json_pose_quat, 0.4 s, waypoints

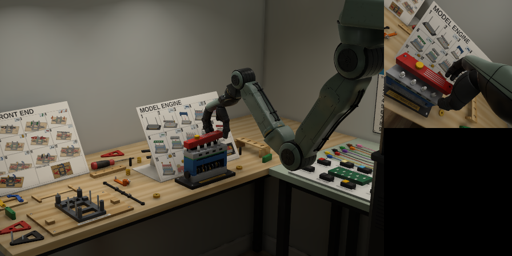R 686 1 994, 2 -7 -100, 100 1 2, 67, tips 19 13 149, 31 99 149, 8 99 150, -13 48 80. Base. Camera -873 1419 1648, 74 -61 -29, -64 -77 0
{"arm": {"position": [0.686, 0.001, 0.994], "rotation": [0.031, 0.702, 0.711, -0.016], "gripper": 0.067, "thumb": [0.019, 0.013, 0.149], "index": [0.031, 0.099, 0.149], "middle": [0.008, 0.099, 0.150], "ring": [-0.013, 0.048, 0.080]}, "base": [0.000, 0.000, 0.000]}

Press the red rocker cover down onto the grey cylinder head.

{"arm": {"gripper": 0.041, "thumb": [0.019, 0.027, 0.149], "index": [0.031, 0.084, 0.150], "middle": [0.008, 0.085, 0.149]}}
